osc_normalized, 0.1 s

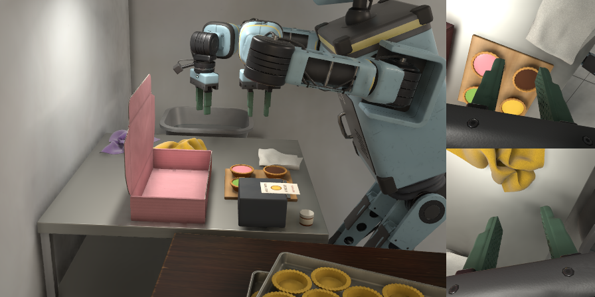R 531 -117 134, 1 0 -100, 48 -88 1, 44. L 365 42 174, 0 0 -100, -99 -16 0, 36. Base. Camera 460 1450 580, 0 -94 -35, -100 -1 3

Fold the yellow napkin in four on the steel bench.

[0.000, 0.011, -0.031, 0.000, 0.000, -0.023, 0.27, 0.000, 0.000, 0.000, 0.000, 0.000, 0.000, 0.35, 0.000, 0.000, 0.000]
